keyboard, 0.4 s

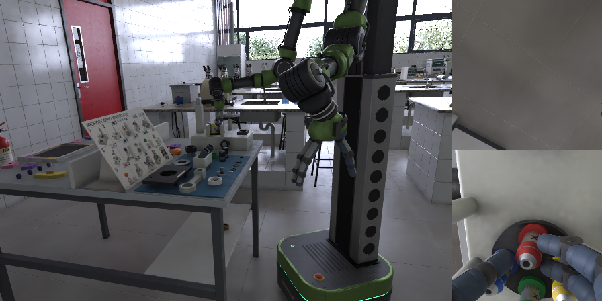R -39 311 1685, 2 98 18, -14 18 -97, 20, tips 0 -20 144, 12 17 146, -12 18 146. L 230 263 691, 0 100 0, 97 0 25, 126, tips 0 75 145, 12 -74 147, -12 -74 147. Base. Camera 438, -1 27 96, 100 4 0

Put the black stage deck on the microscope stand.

R> a9 r24 w15 k9 e4 j5 z2 thumb 0 -1 1 middle 0 1 0
